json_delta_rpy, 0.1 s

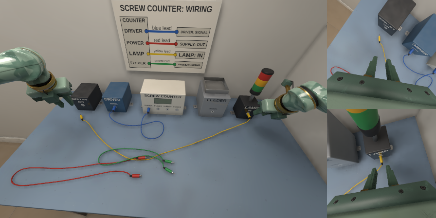R 583 -399 117, 49 0 -87, 0 -100 -1, 26. L 517 422 188, 28 13 -95, 40 -92 -1, 25. Base. Head 4 46. Camera 153 5 559, 69 5 -72, 6 -100 0

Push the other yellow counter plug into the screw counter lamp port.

{"left": {"position": {"x": 12.1, "y": 9.7, "z": -18.7}, "rotation": {"roll": 1.0, "pitch": -1.7, "yaw": 2.4}}}
